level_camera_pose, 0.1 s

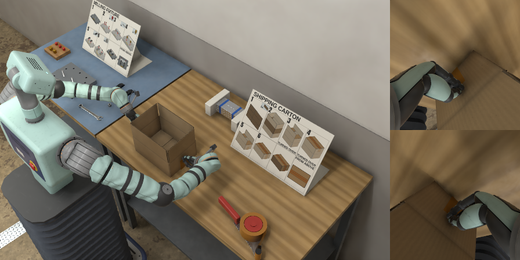R -121 1570 1303, -71 8 70, 6 100 -6, 0, tips 12 40 102, 19 44 105, 3 39 104. L -312 1571 1494, 71 10 -70, 7 -99 -7, 0, tips 11 -38 102, 19 -40 105, 3 -42 105. Base. Camera 1643, -4 73 68, 100 5 0
R470893576429508570506600494000t500500500i500500500m500500500 L422893623571510430507401493000t500500500i500500500m500500500 B500500500

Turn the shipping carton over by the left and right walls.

R473892573429508570506600494000t500499500i500501501m500501501 L419892626571510430507401493000t501501500i500499501m500498501
